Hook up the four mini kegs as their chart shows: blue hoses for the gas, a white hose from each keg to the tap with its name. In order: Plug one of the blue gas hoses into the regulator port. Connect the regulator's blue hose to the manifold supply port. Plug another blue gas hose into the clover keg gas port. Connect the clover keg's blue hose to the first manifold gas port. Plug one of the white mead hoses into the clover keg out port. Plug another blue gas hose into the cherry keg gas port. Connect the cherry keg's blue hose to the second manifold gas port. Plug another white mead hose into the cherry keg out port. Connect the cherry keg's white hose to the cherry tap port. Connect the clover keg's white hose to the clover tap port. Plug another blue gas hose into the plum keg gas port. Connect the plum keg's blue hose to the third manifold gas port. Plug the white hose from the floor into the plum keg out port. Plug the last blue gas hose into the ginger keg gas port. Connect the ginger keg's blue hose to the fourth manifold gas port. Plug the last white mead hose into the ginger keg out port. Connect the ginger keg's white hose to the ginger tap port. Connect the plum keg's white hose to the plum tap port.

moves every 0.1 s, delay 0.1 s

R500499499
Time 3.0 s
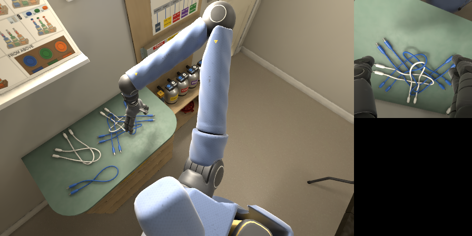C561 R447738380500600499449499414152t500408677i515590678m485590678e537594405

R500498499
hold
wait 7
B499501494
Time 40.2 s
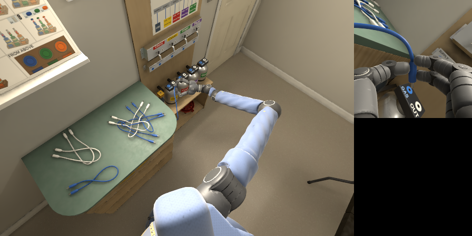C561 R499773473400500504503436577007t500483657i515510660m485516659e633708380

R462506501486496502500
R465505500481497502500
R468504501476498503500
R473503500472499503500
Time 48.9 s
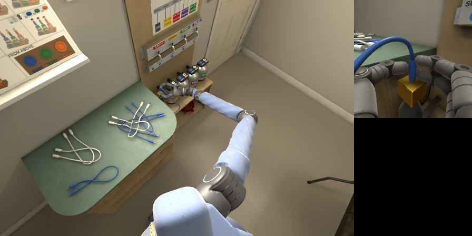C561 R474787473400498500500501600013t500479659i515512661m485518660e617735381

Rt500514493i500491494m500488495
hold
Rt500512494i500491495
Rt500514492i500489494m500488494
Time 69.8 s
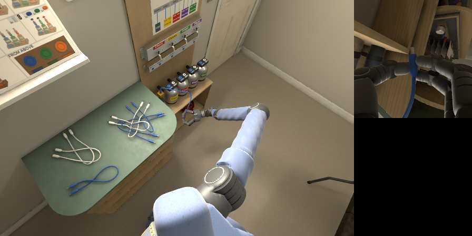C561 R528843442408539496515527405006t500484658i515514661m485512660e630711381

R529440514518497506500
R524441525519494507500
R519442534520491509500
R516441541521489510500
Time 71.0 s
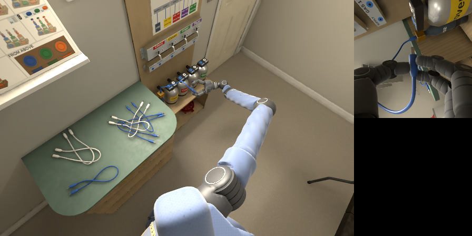C561 R534779475401509487513592463006t500484658i515514661m485513660e630706384

R436466497516495508500e490504507
R436469500515496507500e482506512
R437475509511497505500e474509517
R437481517507498503500
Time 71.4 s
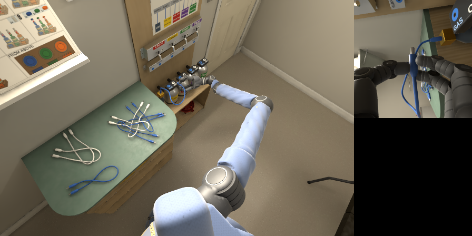C561 R505765475402500480503599485006t500484658i515514661m485513660e623705389

R438488526504499501500
R439491531
R445493532
R453494529
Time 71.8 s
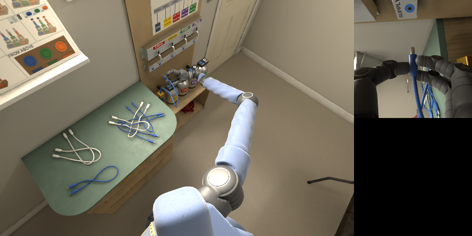C561 R480761487402499478502599489006t500484658i515514661m485513660e604711398

R466496524
R476497518
R486498512
R492498506t500516491i500485492m500486493
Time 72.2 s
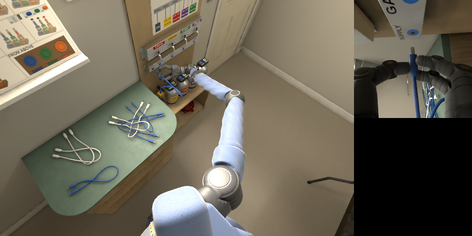C561 R469761495402500479502599489006t500484658i515514661m485513660e592714402

R497498502t500512493i500488493m500489494
Rt500512494i500488494m500490495
hold
R500498499
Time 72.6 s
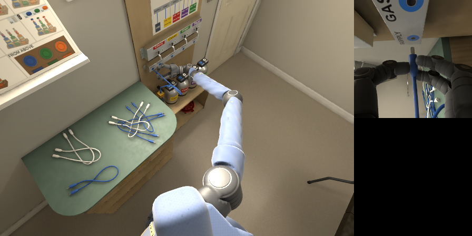C561 R467761496402500479502599488007t500484658i515514661m485513660e589714402

hold
hold
hold
hold
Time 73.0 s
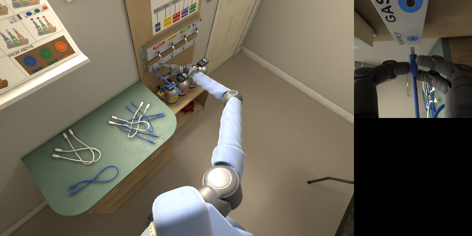C561 R467761496402500479502599488007t500484658i515514661m485513660e589714402

R499498499
R498498501500502500500
R497498502500503500500
R497498502500503500500
R497499502501503500500
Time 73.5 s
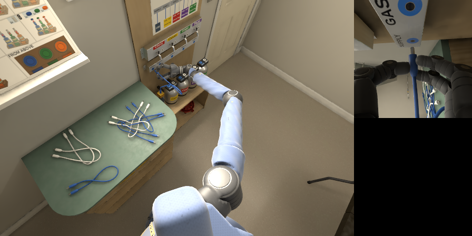C561 R467761497402500482502599488007t500484658i515514661m485513660e590714402

R497499503501503500500
R497498503
R497498502
R497498501
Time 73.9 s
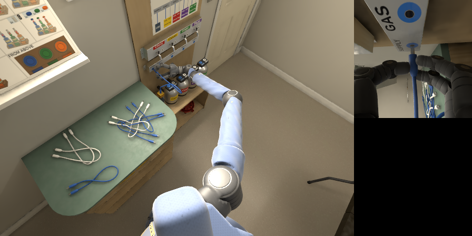C561 R465761499401500485501599489007t500484658i515514661m485513660e589715403

R497497501
R496497501
R496497502
R500498498t500514492i500486492m500487493
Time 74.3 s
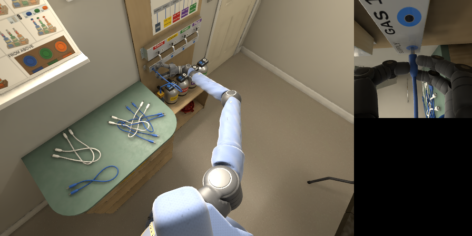C561 R465761500401500485502599489007t500484658i515514661m485513660e587715403

Rt500515492i500485492m500486493
Rt500515491
R499497498
hold
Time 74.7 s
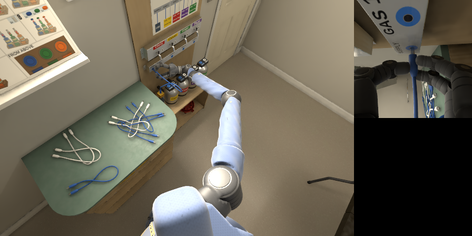C561 R464762500401500485501599489006t500484658i515514661m485512660e588715403

hold
Rt500514492i500486492m500487493
R499497499t500512493i500488493m500489494
R498497500
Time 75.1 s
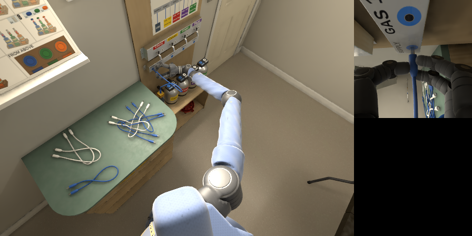C561 R465761500401500485501599489006t500484658i515514661m485512660e588715403

R497496500499500499500
R497496501
hold
Rt500514492i500486492m500488493
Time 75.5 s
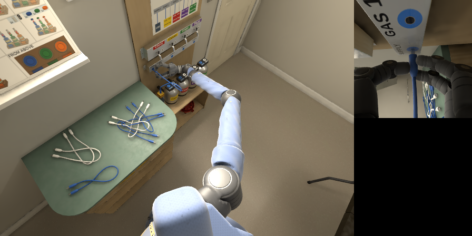C561 R464761500401500485502599488006t500484658i515514661m485512660e587714403

Rt500515491i500485491m500487492
Rt500517490i500483491m500485492
hold
R498497500
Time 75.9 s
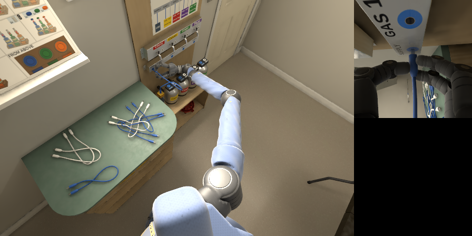C561 R464761500401500485502599488006t500485658i515514661m485512660e587714403

R496497501
R495497502
R494497502
R494497502
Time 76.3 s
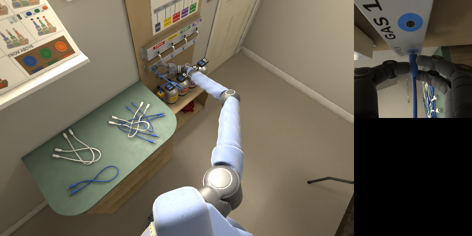C561 R463761501401500485502599488006t500485658i515514661m485512660e585715404

R494497502
R493497503
R493498504
R492498504
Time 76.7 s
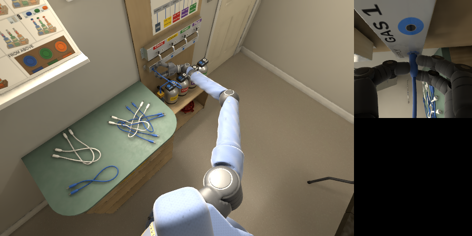C561 R462761502401501485502599488006t500485657i515514661m485512660e584715404

R492497504
R493497503
hold
hold
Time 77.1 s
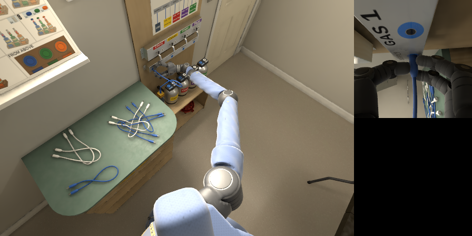C561 R461761502401500485502599488006t500485657i515514661m485512660e582716404

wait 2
R496497501
R498497500i500483491
R498497500t500511494i500489493m500492495
Rt500499499i500501497m500503498
Rt500491502i500508499m500510500
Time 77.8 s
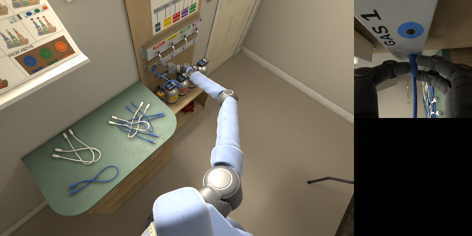C561 R461761502401500485502599488007t500485657i515514661m485513660e583715404

Rt500489503i500509500m500511501
Rt500490502i500509501m500510501
Rt500497500i500510502m500504500
Ri500508502
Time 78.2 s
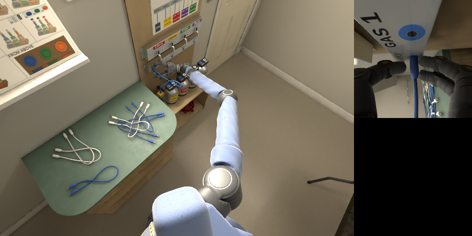C561 R461761503401501485502599488027t500474659i515521659m485524660e583715404

R500498498t500498500i500509502m500502500
R502498497t500498500i500506501
R507498496i500500501
R513498495i500497500
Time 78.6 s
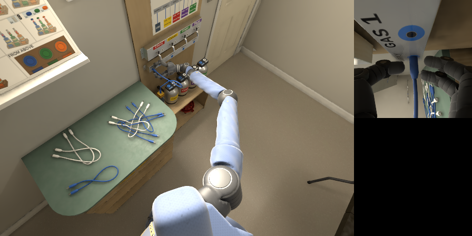C561 R461761503401501485502599488033t500473659i515530660m485526660e583715404

R519497495
R526497494
R532496493
R540496494
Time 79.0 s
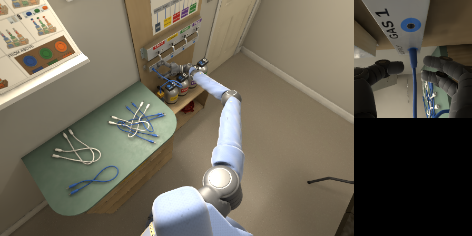C561 R469761502401501485502599488032t500472659i515527661m485527660e589714402

R547494496
R552490497
R555486496
R552476492
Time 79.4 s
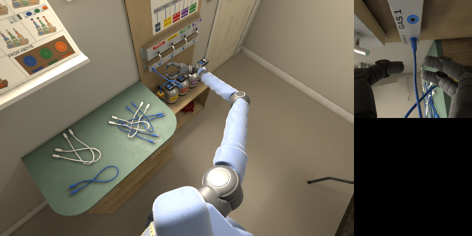C561 R491759501401501486503599488032t500472659i515527661m485527660e604712397

R546465484
R539453475
R533447470501500500500t500503500i500496500m500497500
R524450467503500497500t500504498i500496498m500497499
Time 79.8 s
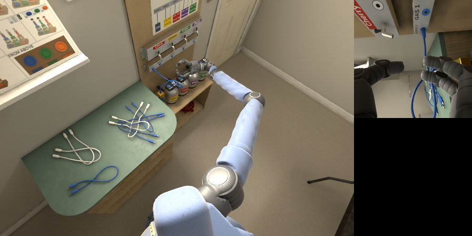C561 R508747496401501486503599488032t500472659i515527661m485527660e619703392

R517457467505500494500t500502500i500497500m500497500
R512465468507500492500t500504498i500496498m500497499
R508474470508501490500t500499500i500499500m500499500
R504481471509501488500t500499501
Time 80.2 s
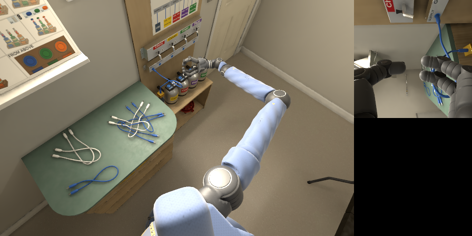C561 R517729481401510488511599496024t500476657i515522659m485523659e642680378

R503483470510501486500i500501501m500501501
R502483467510500485500i500501501
R498482454509499483500
R492482442506498482500
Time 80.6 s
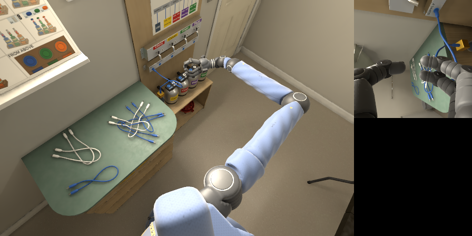C561 R518723469405529493528596509026t500475659i515523660m485523660e653670366

R486486435497497486500
R482492435487495493500
R478497436479493498500
R476499437475492501500
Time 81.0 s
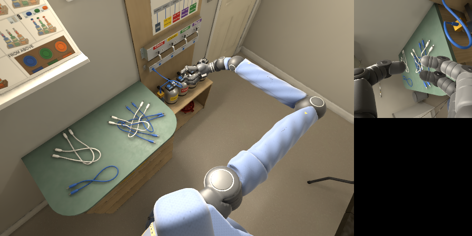C561 R513719442411543486542590504026t500475659i515523660m485524660e658665359

R473501437475493501500
R471501438477494500500
R465502440481497497500
R459503445485500494500
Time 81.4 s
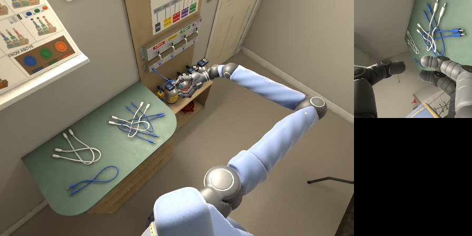C561 R503720416413536466545587478026t500475659i515523660m485524660e658666360

R452505450490502490500
R448506453494504487500
R446507454496505485500
R447506455496505485500
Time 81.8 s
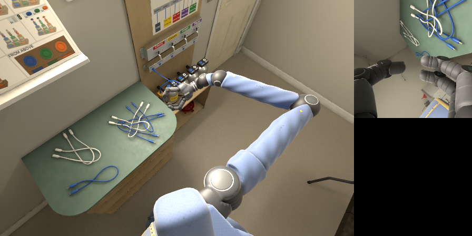C561 R484723395418545465556575465026t500475659i515523660m485524660e651670369

R447506455496505485500
R447506456497505485500
R450505458498505486500e448523545
R453504460498505487500e444517543
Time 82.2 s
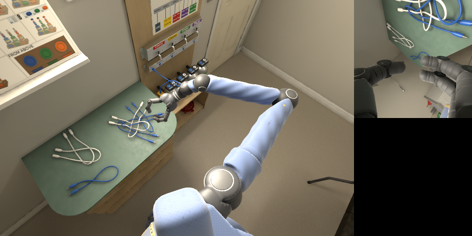C561 R465726379426558467567562458026t500475659i515523660m485524660e637679382

R457504462498506488500e441515540
R459505464499506489500e436515538
R460504466500506490500e432511535
R461504466500506490500e429508532
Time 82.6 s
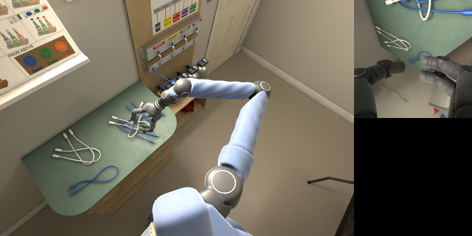C561 R446730362435570472573547450026t500475659i515523660m485524660e603687402

R461504466500506490500e425503529
R462504466500506490500
R462505467500506490500
R463504468500506490500
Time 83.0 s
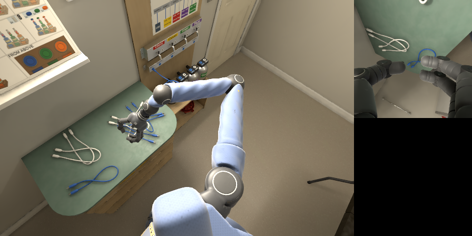C561 R430732348443579476574536443026t500475659i515523660m485524660e570687412

R463504468500506490500
R462503468500506490500e417488505
R462504467500506490500e422476501
R461504466500506490500e426457497
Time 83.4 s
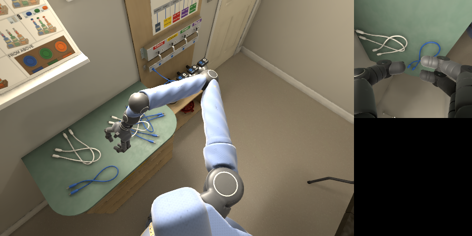C561 R415735335453586480573525437026t500475659i515523660m485524660e535682414

R461504466500507490500e429444491
R460504466501507491500e429436483
R461505467502507491500e430436476
R461504467502507491500e430449471
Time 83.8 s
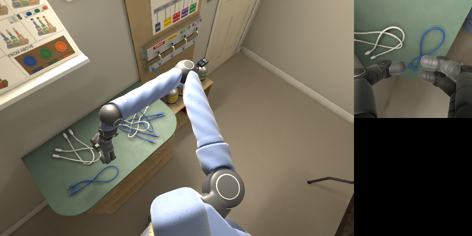C561 R399738321464592485570516430026t500475659i515523660m485524660e503656406

R461504467502508491500e430472469
R460505466502508491500e430486466
R459505466502508491500
R458505464502508491500e435480456
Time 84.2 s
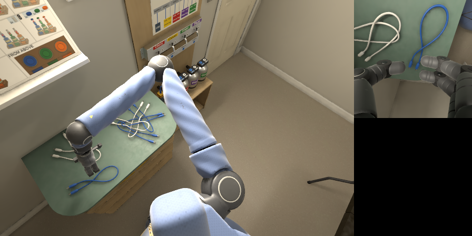C561 R383741307476597491563508423026t500475659i515523660m485524660e474647391

R458505464503508492500e438474450
R459505464503508492500e440482447
R458508463503508491500e442496447
R456510464503508491500e442503442
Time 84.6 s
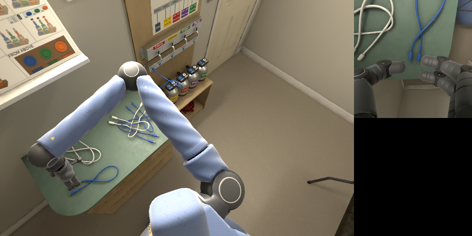C561 R369743294487599496556504417026t500475659i515523660m485524660e455639374

R461516468503508492500e451499444
R470522474502506494500e463490449
R482522484501504497500e478486463
R493519493e489494481
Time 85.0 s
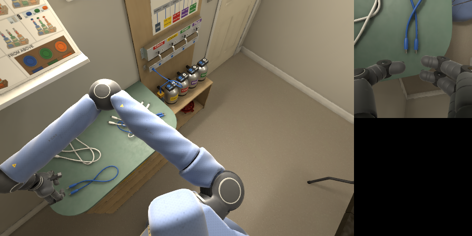C561 R352752280500600500547500411026t500475659i515523660m485524660e433636346

R499512499
hold
hold
hold
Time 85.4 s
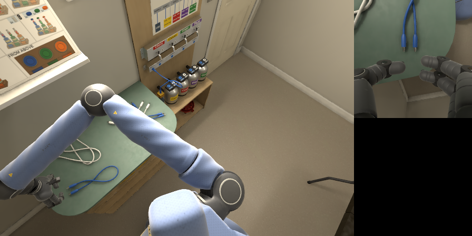C561 R351756279500600500546500411026t500475659i515523660m485524660e432636345

hold
hold
R501500499
hold
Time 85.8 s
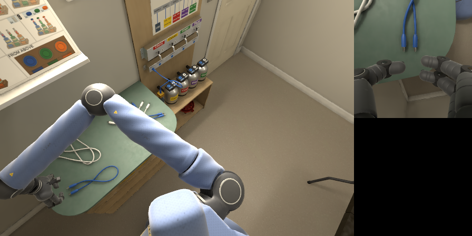C561 R351756279500600500546500411026t500475659i515523660m485524660e432636345

hold
R501499499
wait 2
R504507500
R509517501501499500500
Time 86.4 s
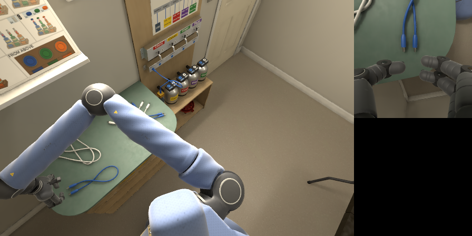C561 R352757279500600500546500411026t500475659i515523660m485524660e432637346

R515529502500498500500
R518536503500497500500t500501500i500499500m500499500
R520539504e501523511
R517537503500498500500
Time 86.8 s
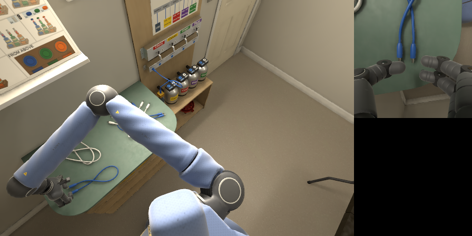C561 R359772281500600500549500413025t500475659i515523660m485523660e432645350

R512530500
R507523500500499500500
R504515497500497500500t500502499i500498499m500498499
R504510494500494500500t500500499i500499500m500499500
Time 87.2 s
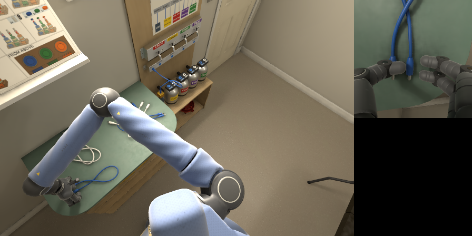C561 R362782281500600500551500414024t500476659i515522660m485522660e432652352

R505505490500490500500t500502499i500498499m500498499
R507503488501488500500t500500501i500500501m500500501
R508503486501487500500
R507503488500488500500t500500501i500501500
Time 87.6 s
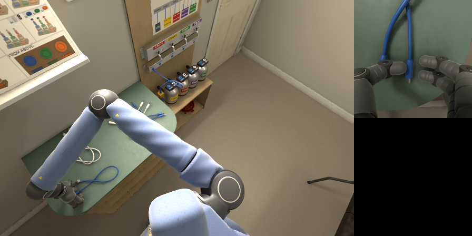C561 R364784278500600501562501422022t500477658i515521660m485521660e431651350

R505501491500491500500
R504501493500493500500
Rm500500499
hold
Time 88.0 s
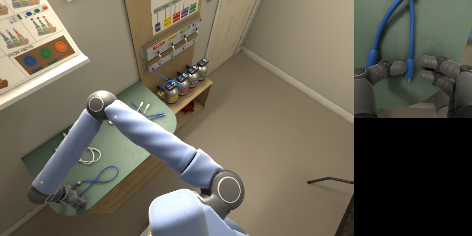C561 R367786274500600501572501430023t500477659i515522660m485522660e430651348

hold
hold
R502500500
R503501501
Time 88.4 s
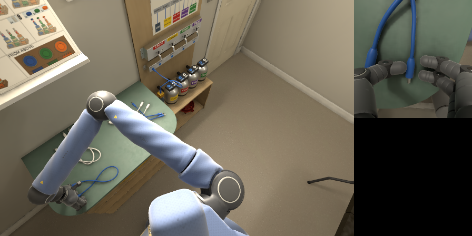C561 R367786274500600501572501430022t500477659i515522660m485522660e430651348

R503501502
R502501502
hold
R501500499
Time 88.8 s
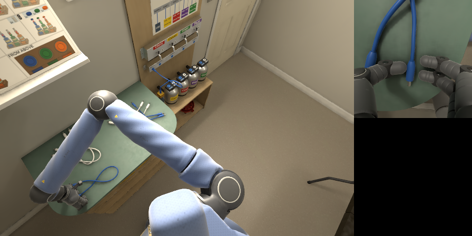C561 R367786275500600501572501430022t500477659i515522660m485522660e430652349

R500500499
R500501499
Rm500500501
Rt500505500i500496501m500496501
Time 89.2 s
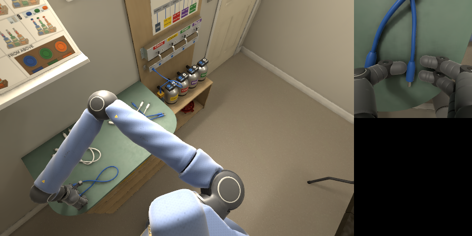C561 R367787275500600501572501430022t500477659i515522660m485522659e430652349

hold
Ri500495500m500495500
R500500500t500503500i500495500m500495500
Rt500503500i500495500m500495500
